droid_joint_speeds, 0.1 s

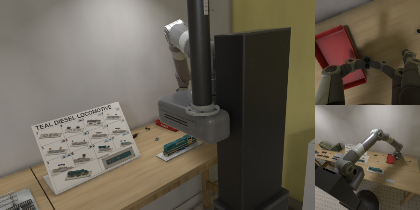R joints 18 72 -20 67 24 42 46, 691 -352 51, 17 -6 -98, -30 -95 0, 9, tips 0 -18 158, 30 103 173, 0 15 160, -30 106 170. Torso joints 962. Base. Camera -531 580 596, 82 -50 -29, -54 -84 -9

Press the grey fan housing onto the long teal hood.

[0.18, -0.65, 0.56, 1.10, -0.07, -0.60, -1.13, 1.00, 0.000, 0.000, 0.000, 0.000, -0.014, 0.005, 0.000, 0.000, 0.000, 0.000, -0.028, 0.010, 0.000, 0.000, 0.000, 0.00]
